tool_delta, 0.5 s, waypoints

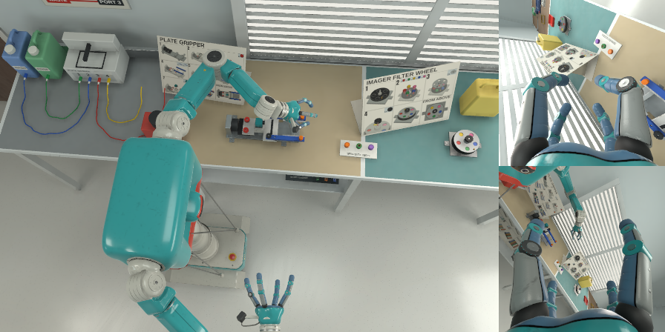R -18 1282 83, -1 7 100, 93 -36 3, 126, tips 0 -73 123, 72 0 123, 0 72 123, -72 0 123. L 146 1469 725, 78 60 14, -19 45 -87, 54, tips 0 33 123, 34 0 123, 0 -34 123, -34 0 123. Base. Camera 1814, -6 94 33, 100 6 0

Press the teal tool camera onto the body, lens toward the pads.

R500500500 L507499500502503501501t500500500i500500500m500500500r500500500 B500500500
